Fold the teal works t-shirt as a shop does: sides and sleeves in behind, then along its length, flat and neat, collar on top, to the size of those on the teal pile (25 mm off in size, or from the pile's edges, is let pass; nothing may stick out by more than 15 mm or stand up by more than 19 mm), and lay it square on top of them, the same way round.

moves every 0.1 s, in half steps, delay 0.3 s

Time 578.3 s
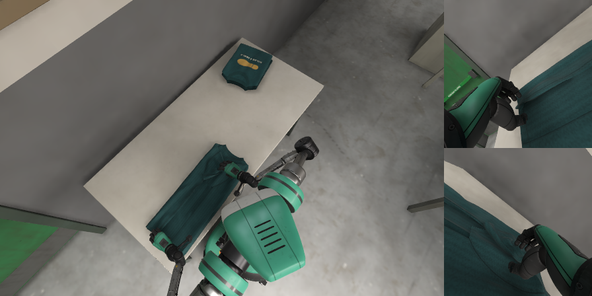C566 R506847359468591526429459557039t515520624i521574626m504574625r487574622l472576610e609777368 L418850271468591525571541443037t515479624i521427625m504427626r487427621l472425609e449770172

L501500498
hold
R500500500
R497500501 L499500502
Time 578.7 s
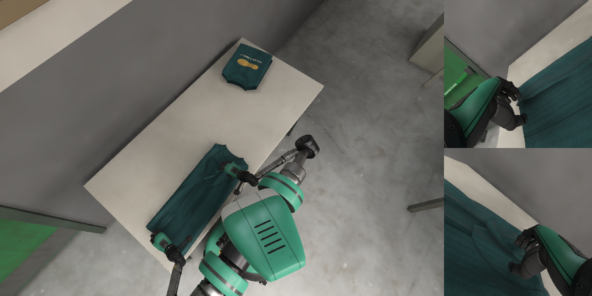C566 R507847359472593522427464558039t515520624i521574626m504574625r487574622l472576610e609775368 L420849269472593523572537442037t515479624i521427625m504427626r487427621l472425609e449768171

R495500502 L497500503 B498500500
R494500504 L494498504 B496499500
R494498504 L492498504 B495499500
R492498505 L492498505 B494499500
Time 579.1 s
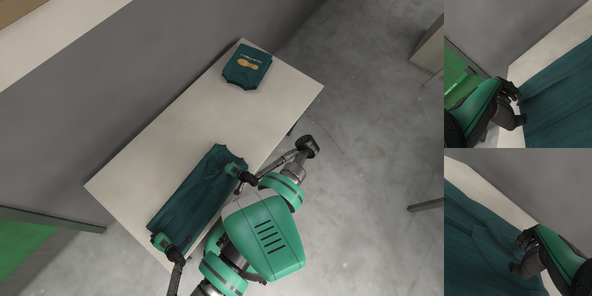C566 R507847359472593522427464558039t515520624i521574626m504574625r487574622l472576610e609776368 L420849269471593523572537442037t515479624i521427625m504427626r487427621l472425609e449768171

R487500508 L487500508 B493499500
R484500509 L483500511 B491499500
R482500508 L481498510 B490499500
R481498510 L481498510 B489499500
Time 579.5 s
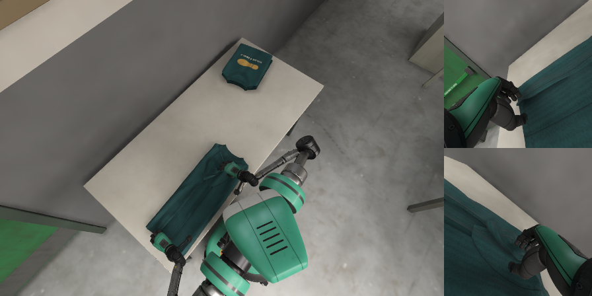C566 R507847359472593522427464558039t515520624i521574626m504574625r487574622l472576610e611777367 L420849269472593523572537442037t515479624i521427625m504427626r487427621l472425609e451769170

R481498512 L481498512 B488498500
R478500513 L478500513 B487498500
R476500515 L476500515 B486498500
R475500516 L476500515 B485498500
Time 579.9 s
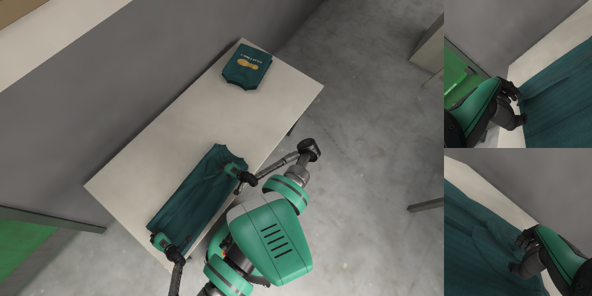C566 R507847359472593522427464558039t515520624i521574626m504574625r487574622l472576610e613780364 L420849269472593523573537442037t515479624i521427625m504427626r487427621l472425609e455771169

R473498516 L473498516 B485498499
R473498516 L473498516 B484498499
R471498515 L472498518 B484498500
R470500517e479516505 L470500517e490508516 B483497500
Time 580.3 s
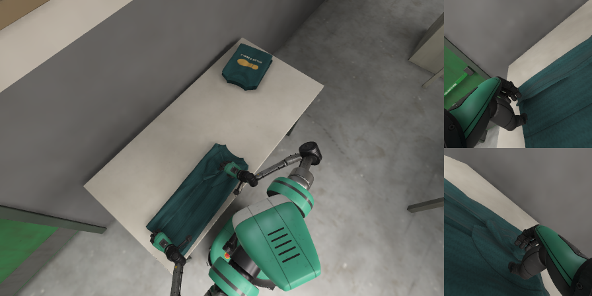C566 R507847359472593522427464558039t515520624i521574626m504574625r487574622l472576610e616785361 L420849269472593523573536442037t515479624i521427625m504427626r487427621l472425609e459774168

R470500517 L470498517 B483497500
R472500520 L470498517 B483498500
R472498518 L472500518 B483498500
R470498517 L470500517 B483498500
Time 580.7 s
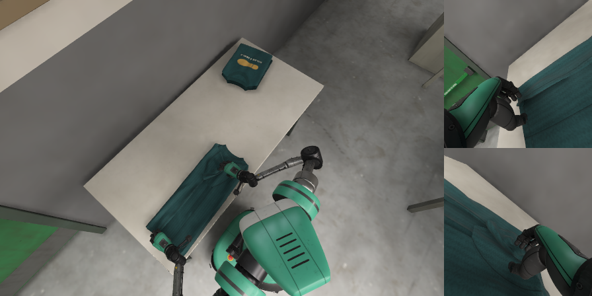C566 R507847359472593522427464558039t515520624i521574626m504574625r487574622l472576610e618788358 L420849270472593523572537441037t515479624i521427625m504427626r487427621l472425609e463777168

R470498517 L471500515 B483497500
R471500515 L470498517 B484498500
R472500518 L472498518 B484498499
R473500516 L473498516 B484498499
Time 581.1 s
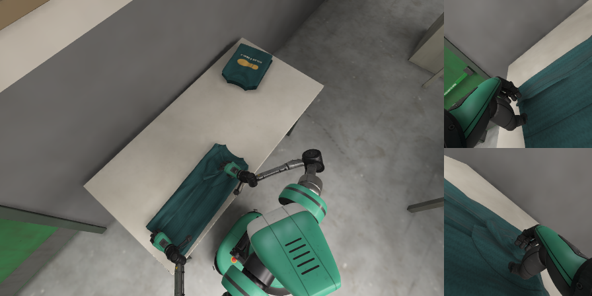C566 R507847359472593522427464558039t515520624i521574626m504574625r487574622l472576610e620792354 L420849270472593523572536441037t515479624i521427625m504427626r487427621l472425609e468779167

R474498514 L474500514 B485498500
R478498513 L478500513 B486498500
R478498513 L478500513 B487498500
R478500513 L478500513 B488498500
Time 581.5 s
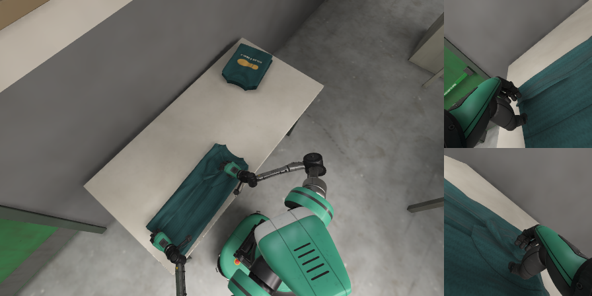C566 R507847359472593522427464558039t515520624i521574626m504574625r487574622l472576610e622795350 L420849270472593523572536441037t515479624i521427625m504427626r487427621l472425609e472782167

R481500512 L481500512 B489498500
R483498511 L482498508 B490499500
R486500510 L487500508 B492499500
R487500506 L487500506 B493499500
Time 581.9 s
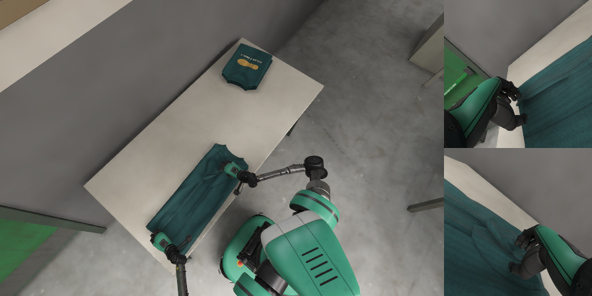C566 R507847359472593522427464559039t515520624i521574626m504574625r487574622l472576610e623797348 L420849270472593523572536441037t515479624i521427625m504427626r487427621l472425609e476784168

R490500505 L489500507 B494499500
R492500505 L492498505 B495499500
R494498504 L496498505 B497499500
hold
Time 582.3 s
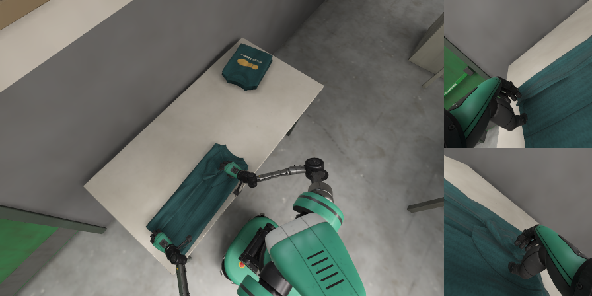C566 R507847359472593522427464558039t515520624i521574626m504574625r487574622l472576610e623799346 L420849269472593523572537441037t515479624i521427625m504427626r487427621l472425609e478785168

L497500501
hold
hold
hold
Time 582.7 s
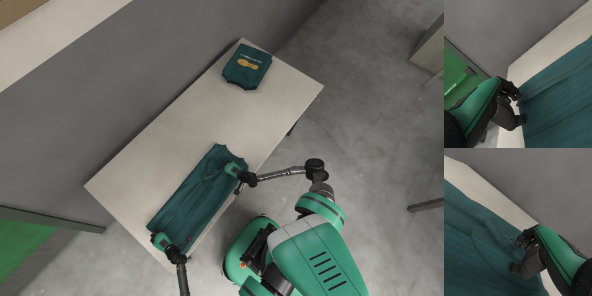C566 R507847359472593522427464558039t515520624i521574626m504574625r487574622l472576610e623799346 L420849270472593523572537441037t515479624i521427625m504427626r487427621l472425609e478785168

R500492500499502497500t500499500i500501500m500501500r500501500l500501500 L503492499t500501500i500499500m500499500r500499500l500499500
R497486501496504494500t500497500i500502500m500502500r500502500l500502500 L503486497i500498500r500498500l500498500
R496482501494506494500l500502500 L504482495m500499500
R496480501493506491500i500502500m500502500r500502500l500502500 L506482496t500502500m500498500l500498500
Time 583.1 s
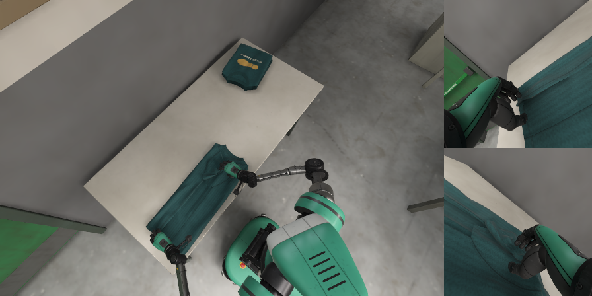C566 R507847359472593522427464559039t515520624i521574626m504574625r487574622l472576610e623799346 L420849270472593523572537441037t515479624i521427625m504427626r487427621l472425609e478785168

R496482501491508488500t500498500i500502500m500502500r500502500l500502500 L503480497501498503500
R493482502491508488500t500498500i500502500m500503500r500503500l500503500 L503478497t500502500i500499500r500499500
R489486502489508490500t500497500i500503500m500503500r500503500l501503500 L504478499
R485488505489510490500 L503478503t500502500i500498500m500499499r500498500l500499500
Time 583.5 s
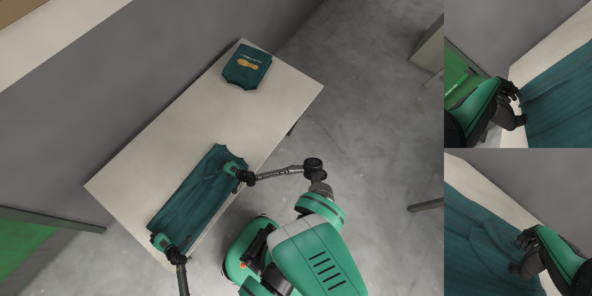C566 R507843359478596519428471563044t515517624i521576626m504576625r487577622l472579610e619798347 L421845269471593523572537442040t515481624i521425625m504425626r487425621l472423610e478783166

R480490510490512488500t500497500i500503500m500503500r500503500l500503500 L503478503501500503500
R477490511488512487500m500502500 L505478504i500498500m500498500r500498500l500498500
R474492512487512489500t500497500i500503500m500503500r500503500l500503500 L506478506503500503500
R473494511487510489500 L505478508t500502500i500498500m500498500r500498500l500498500
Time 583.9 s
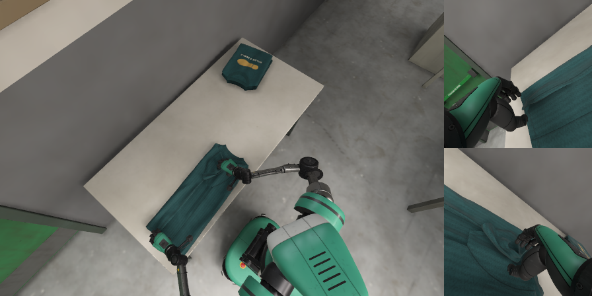C566 R504841360487598512431482570050t515514624i521579626m504579625r487580622l473582610e612799348 L421841269470593524572538442043t515482624i521424625m504424625r487423621l472422610e478781165

R473498511487512489500t501497500i500503500m500503500r500503500l500502500 L505480508501500503500m500499500
R474500514487512489500 L505480508503500503500t500502500i500498500m500498500r500498500l500498500
R475504516487514489500t500498500i500502500m500502500r500502500l500502500 L505482508
R475508516486514491500t500498500i500502500m500502500r500502500 L504484506501502503500t501502500m500498500l500498500
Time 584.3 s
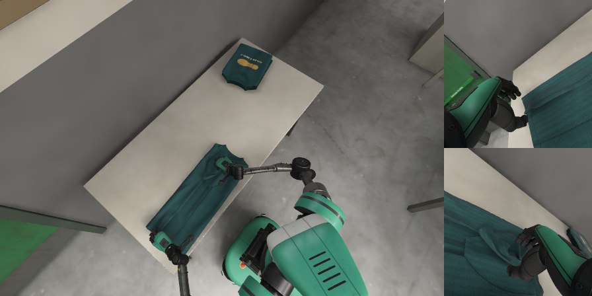C566 R499839362497600503436495577056t514512624i521582626m504582625r487583622l472585610e601800347 L422836271468591525572540443047t514484624i521422625m504422625r487422621l472420610e478780165

R476512515486512491500 L504482508503502503500i500499500
R479516512488510491500 L503484510503500503500
R487516508491508495500 L505486510503498503500
R492518504494506498500 L504484512503500503500
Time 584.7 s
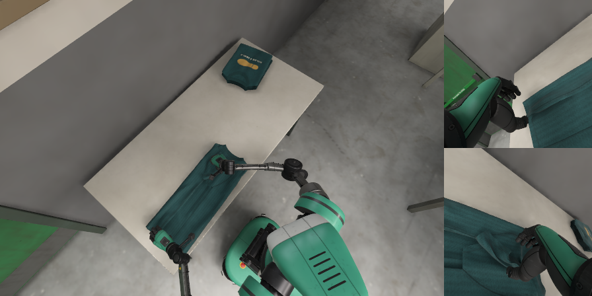C566 R494841365504600493444508583061t515509624i521585626m504585625r487585622l472588610e590800345 L423832272466590527570543443050t515486624i521421625m504420625r487420621l472418610e478780165

R496520501496502499500 L507486515503500503500
R500524500 L509486516504500506500
R503526497498500499500 L509488516504500506500
R503524497 L505490515504500506500
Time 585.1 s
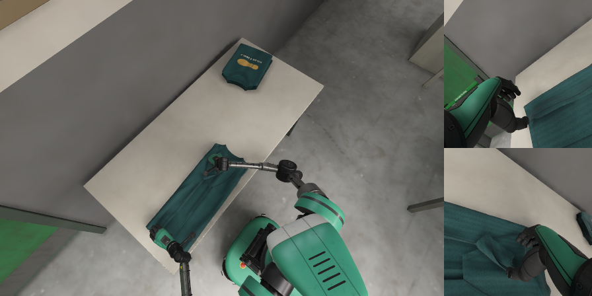C566 R491845366508599486449516584062t515509624i521585626m504585625r487586622l472588610e586800344 L424829275464589529569546445051t515486624i521420625m504420625r487420621l472417610e478781166

R501516498 L503494510
R501506498
hold
hold
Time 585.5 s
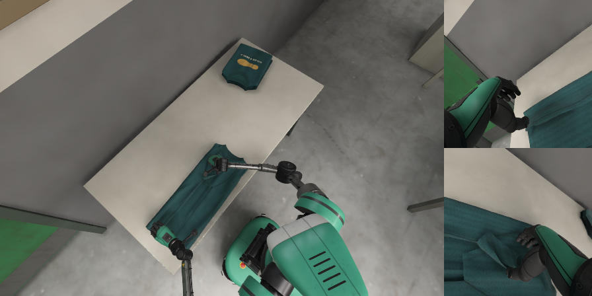C566 R492850365508599485449517584062t515509624i521585626m504585625r487586622l472588610e586801343 L425827278461587531568550446051t515486624i521420625m504420625r487420621l472417610e478783167

R505500493501500498500
R510502484e507498505
R512502479
R514498479498500499500
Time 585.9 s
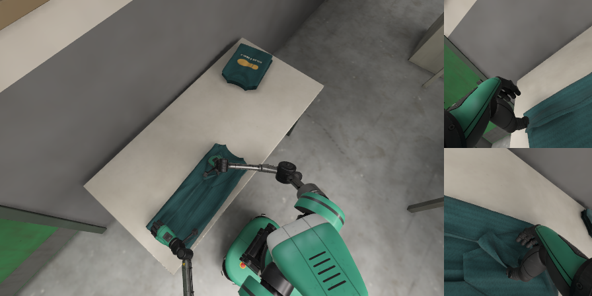C566 R492850365508599485449517584062t515509624i521585626m504585625r487586622l472588610e586801343 L425827278461586531568550446051t515486624i521420625m504420625r487420621l472417610e478783167

R514498478
R514498478
R515498476
R514496478
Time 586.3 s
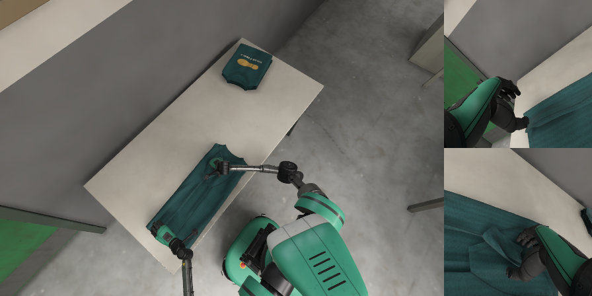C566 R494850361509598485449518584062t515509624i521585626m504585625r487586622l472588610e589802343 L425827278461587531568550446051t515486624i521420625m504420625r487420621l472417610e478783167

R514492478
R514488478
R513484477
R512482479
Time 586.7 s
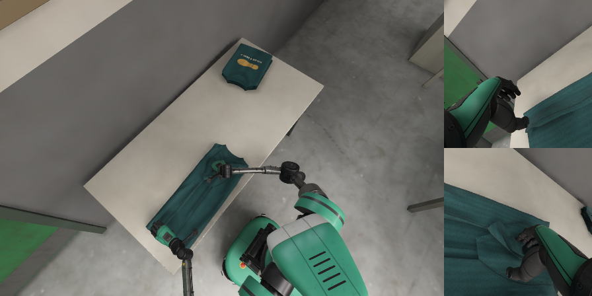C566 R497850356509598485449518584062t515509624i521585626m504585625r487586622l472588610e592803343 L425827278461587531568550446051t515486624i521420625m504420625r487420621l472417610e478783167

R512484479
R514488478
R515492476
R516494474
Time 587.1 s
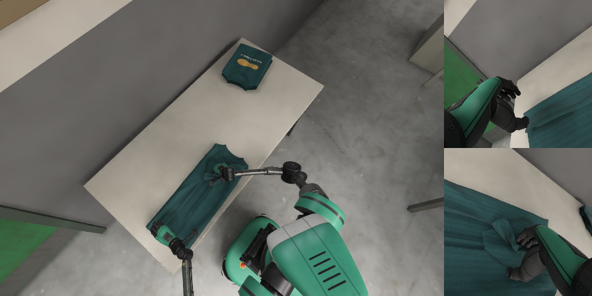C566 R500847351509598485449518584062t515509624i521585626m504585625r487586622l472588610e594803343 L425827278461587531568550446051t515486624i521420625m504420625r487420621l472417610e478783167

R515498471
R516502472
R516506474
R516508474
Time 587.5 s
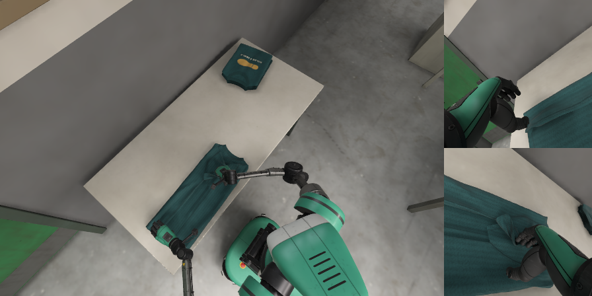C566 R503845346509598485449518584062t515509624i521585626m504585625r487586622l472588610e596804343 L425827278461587531568550446051t515486624i521420625m504420625r487420621l472417610e478783167

R516510474
R518510474
R518504474e512500502
R516496474
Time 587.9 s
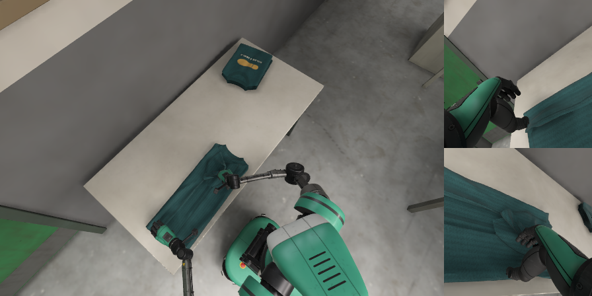C566 R507846340509598485449518584062t515509624i521585626m504585625r487586622l472588610e599806342 L425827278461587531568550446051t515486624i521420625m504420625r487420621l472417610e478783167

R511488481
R509482488502500501500
R505478493506500502500
R504478495507500505500
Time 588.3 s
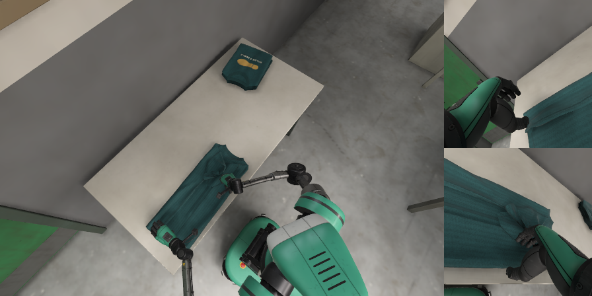C566 R510847335509598485449518584062t515509624i521585626m504585625r487586622l472588610e601806342 L425827278461587531568550446051t515486624i521420625m504420625r487420621l472417610e478783167

R504478495507500505500
R503480497507500505500
R501480498507500505500
R500480500508500503500
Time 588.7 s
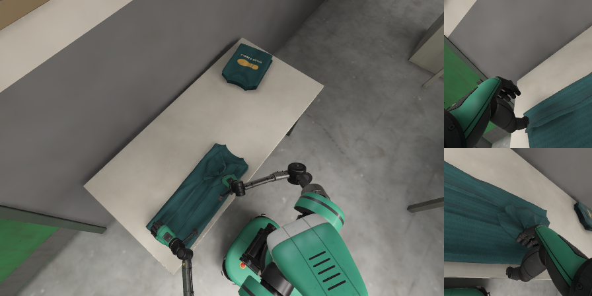C566 R511842334507599489449513585062t515509624i521585626m504585625r487586622l472588610e602806343 L425827278461587531568550446051t515486624i521420625m504420625r487420621l472417610e478783167

R499480502506500502500
R499480504506500502500
R497480508505500504500
R497480508505498504500
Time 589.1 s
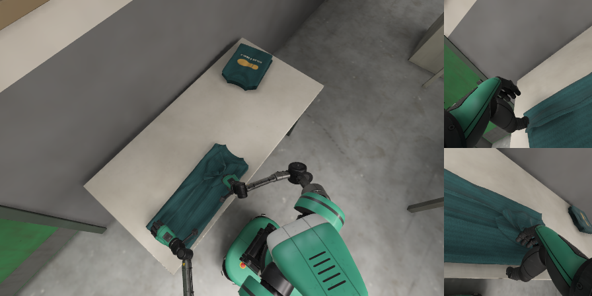C566 R511838333504600494449507586062t515509624i521585626m504585625r487586622l472588610e602805343 L425827278461587531568550446051t515486624i521420625m504420625r487420621l472417610e478783167

R497482509
R498482510504500501500
R498482512504502501500
R498484512504500501500
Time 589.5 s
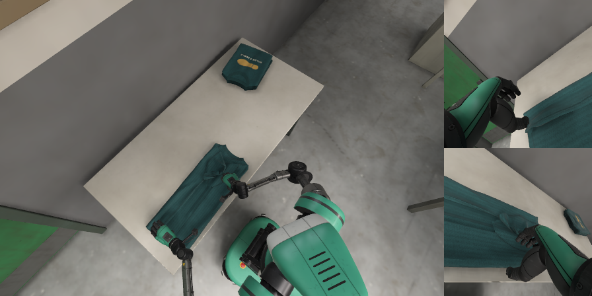C566 R510834335502600497448503585062t515509624i521585626m504585625r487586622l472588610e601804344 L425827278461587531568550446051t515486624i521420625m504420625r487420621l472417610e478783167

R497490508
hold
hold
hold
